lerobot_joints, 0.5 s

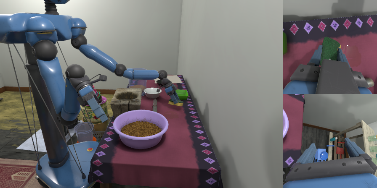R joints 38 16 139 0 -106 123, 451 -508 288, 60 -47 -65, 9 -76 64, 94. L joints -2 50 42 9 -61 -18, 812 158 72, 51 -16 -85, -30 -95 0, 50. Torso joints 531. Camera 666 -1121 638, -9 92 -38, 100 9 0
{"right_j1.pos": 38.2, "right_j2.pos": 16.4, "right_j3.pos": 139.4, "right_j4.pos": -0.2, "right_j5.pos": -106.1, "right_j6.pos": 122.5, "right_grip.pos": 100, "left_j1.pos": -2.0, "left_j2.pos": 49.5, "left_j3.pos": 42.3, "left_j4.pos": 9.3, "left_j5.pos": -60.8, "left_j6.pos": -17.8, "left_grip.pos": 53, "t1.pos": 531.3}

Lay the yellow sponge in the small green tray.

{"right_j1.pos": 38.1, "right_j2.pos": 16.4, "right_j3.pos": 139.3, "right_j4.pos": -0.3, "right_j5.pos": -105.9, "right_j6.pos": 122.6, "right_grip.pos": 100, "left_j1.pos": 2.9, "left_j2.pos": 53.3, "left_j3.pos": 50.2, "left_j4.pos": 4.9, "left_j5.pos": -69.7, "left_j6.pos": -9.0, "left_grip.pos": 52, "t1.pos": 531.4}
